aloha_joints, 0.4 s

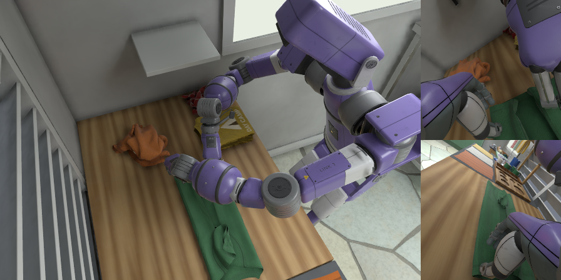R joints 53 47 -38 115 70 -69 -28, 423 -120 843, 1 0 -100, 31 95 0, 36, tips 15 21 125, 21 72 126, 4 73 126, -13 73 122. L joints 102 6 -94 58 103 -47 -39, 558 -119 846, -1 0 -100, -15 99 0, 35, tips 15 -22 124, 21 -72 125, 4 -72 125, -13 -73 121. Torso joints 425. Base. Camera 677 496 1823, -22 -58 -78, -93 36 0
[1.775, 0.101, -1.632, 1.008, 1.803, -0.820, -0.683, 0.37, 0.015, -0.022, 0.124, 0.021, -0.072, 0.125, 0.004, -0.072, 0.125, -0.013, -0.073, 0.121, 0.919, 0.821, -0.667, 2.015, 1.223, -1.202, -0.488, 0.38, 0.015, 0.021, 0.125, 0.021, 0.072, 0.126, 0.004, 0.073, 0.126, -0.013, 0.073, 0.122, 0.425, 0.000, 0.000, 0.000]

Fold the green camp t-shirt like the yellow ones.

[1.768, 0.096, -1.632, 1.001, 1.797, -0.812, -0.693, 0.37, 0.015, -0.021, 0.124, 0.021, -0.072, 0.125, 0.003, -0.072, 0.125, -0.013, -0.073, 0.121, 0.916, 0.822, -0.668, 2.017, 1.223, -1.201, -0.489, 0.38, 0.015, 0.021, 0.125, 0.021, 0.072, 0.126, 0.004, 0.073, 0.126, -0.013, 0.073, 0.122, 0.425, 0.000, 0.000, 0.000]
